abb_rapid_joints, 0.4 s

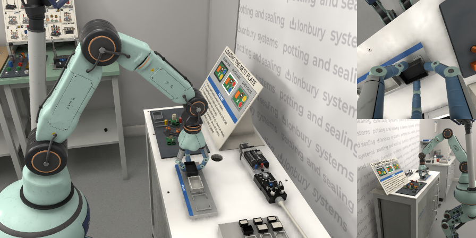R joints -4 15 111 0 45 -26, 415 28 39, -4 0 -100, 86 50 -3, 41, tips 0 -29 146, 23 13 146, -27 16 146. Torso joints 200. Base. Camera 185 -920 845, 17 83 -53, 98 -20 0
MoveAbsJ [-3.6,15.4,110.8,-0.5,45.5,-26.3], vmax, fine, tool0;
g_MoveTo 41.3;
Set_thumb [0.0,-28.6,146.4];
Set_index [22.5,13.3,146.0];
Set_middle [-26.7,16.1,146.3];
Set_torso [200.3];
Set_base [0.0,0.0,0.0];

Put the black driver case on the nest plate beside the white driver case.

MoveAbsJ [-3.6,15.1,111.5,-0.4,44.7,-26.3], vmax, fine, tool0;
g_MoveTo 41.5;
Set_thumb [0.0,-29.4,146.4];
Set_index [23.3,13.7,146.0];
Set_middle [-28.0,17.2,146.3];
Set_base [-0.1,0.2,0.0];
